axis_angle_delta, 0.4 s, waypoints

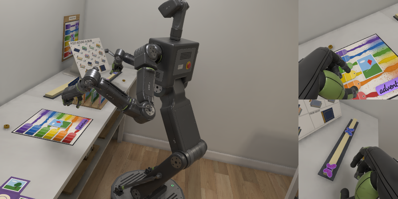R 619 -159 92, 26 13 -96, 44 -90 0, 31, tips 16 15 107, 16 78 108, 6 43 74, -10 40 66, -21 39 60. L 170 561 164, 18 -30 -94, -87 -50 -1, 19, tips 15 -24 124, 15 -71 125, 7 -43 74, -10 -40 66, -21 -39 59. Base. Camera -827 1377 727, 53 -77 -36, -78 -61 16

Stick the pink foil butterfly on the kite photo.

right position: 1.7 -1.4 -3.2; rotation: 0.44 0.56 0.70 0.1; gripper: 3.1; thumb: 0.1 0.0 0.0; middle: 0.0 0.0 -0.1; ring: 0.0 0.0 0.0; little: 0.0 0.0 0.0
left position: 0.0 0.0 0.0; thumb: 0.0 0.0 0.0; index: 0.0 0.0 0.0; middle: 0.0 0.0 0.0; ring: 0.0 0.0 -0.1; little: 0.0 0.0 0.0
base: 0.0 0.0 0.0
